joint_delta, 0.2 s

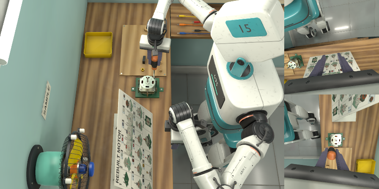R joints 98 60 -79 125 -76 102 -4, 350 -237 222, 0 0 -100, 95 -32 0, 31. L joints 109 48 -79 121 -66 104 -111, 339 177 283, 0 0 -100, 16 99 0, 51. Torso joints 371. Base. Camera 526 628 1578, -6 -46 -89, -99 14 -1

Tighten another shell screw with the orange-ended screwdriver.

R513503483497501491782491 L501499500499501501500500 B500500500
